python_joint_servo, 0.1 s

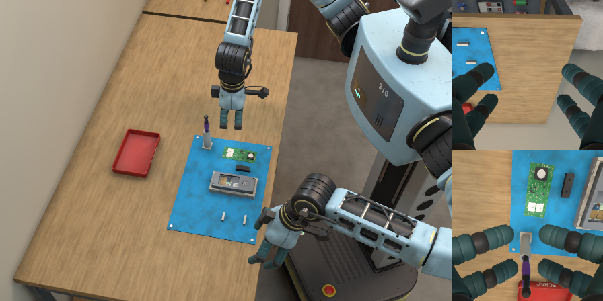R joints 143 30 -146 118 -54 55 166, 411 -164 123, -1 1 -100, 39 92 0, 19, tips 19 -18 107, 19 17 107, -19 17 107, -19 -17 107. L joints 125 67 -118 120 96 -68 -68, 475 231 173, 31 -17 -94, 48 88 0, 65, tips 19 41 131, 19 -41 131, -19 -41 131, -19 41 131. Torso joints 658. Base. Camera 707 680 1135, -19 -59 -79, -95 31 0
right.servo_j([2.492, 0.526, -2.554, 2.055, -0.936, 0.964, 2.895])
right.gripper.move(0.019)
right.move_thumb(0.019, -0.018, 0.107)
right.move_index(0.019, 0.017, 0.107)
right.move_middle(-0.019, 0.017, 0.107)
right.move_ring(-0.019, -0.017, 0.107)
left.servo_j([2.178, 1.173, -2.057, 2.091, 1.670, -1.194, -1.185])
left.gripper.move(0.065)
left.move_thumb(0.019, 0.041, 0.131)
left.move_index(0.019, -0.041, 0.131)
left.move_middle(-0.019, -0.041, 0.131)
left.move_ring(-0.019, 0.041, 0.131)
torso.move(0.658)
base.move(0.000, 0.000, 0.000)

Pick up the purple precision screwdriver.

right.servo_j([2.297, 0.556, -2.543, 1.878, -1.049, 0.958, 2.826])
right.gripper.move(0.023)
right.move_thumb(0.019, -0.019, 0.109)
right.move_index(0.019, 0.019, 0.109)
right.move_middle(-0.019, 0.019, 0.109)
right.move_ring(-0.019, -0.019, 0.109)
left.servo_j([2.179, 1.174, -2.056, 2.092, 1.671, -1.194, -1.185])
left.gripper.move(0.066)
